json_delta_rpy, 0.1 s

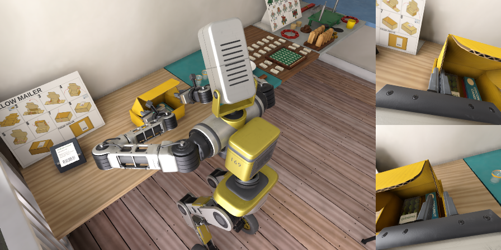R 442 -96 925, 89 -1 -46, -2 -100 -1, 26. L 457 116 918, 92 1 -39, 2 -100 1, 2. Base. Camera -350 577 1773, 51 -47 -72, -69 -73 -1

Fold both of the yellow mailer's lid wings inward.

{"right": {"position": {"x": -3.4, "y": -13.3, "z": 7.9}, "rotation": {"roll": 3.0, "pitch": 4.3, "yaw": -6.7}}, "left": {"grip": 0.00}}
